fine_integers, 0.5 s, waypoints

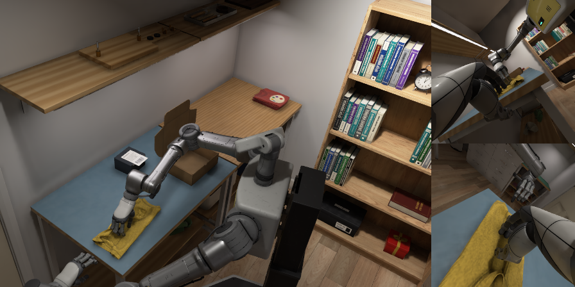R 580 84 798, 0 0 -100, 17 99 0, 32, tips 15 26 134, 25 75 135, 6 75 135, -12 75 132. L 613 313 792, -12 -73 -67, 11 66 -74, 48, tips 13 -19 134, 25 -83 135, 6 -83 135, -12 -83 132. Base. Camera -13 1072 2161, 19 -78 -60, -95 -31 10
58030,8359,79752,2631,31299,-12,3248,1461,2619,13355,2483,7475,13509,635,7500,13514,-1168,7475,13156,61301,31337,79218,-2318,-28007,12466,4811,1333,-1862,13401,2471,-8296,13529,642,-8291,13543,-1159,-8349,13162,0,0,0

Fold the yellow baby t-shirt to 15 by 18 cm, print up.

58518,11677,79752,2644,31240,8,2433,1483,3110,13352,2495,7205,13503,634,7193,13452,-1168,6933,13157,61401,31391,79163,-2322,-28033,12394,4853,1316,-1854,13398,2466,-8279,13528,644,-8281,13546,-1163,-8379,13157,4,-38,-1
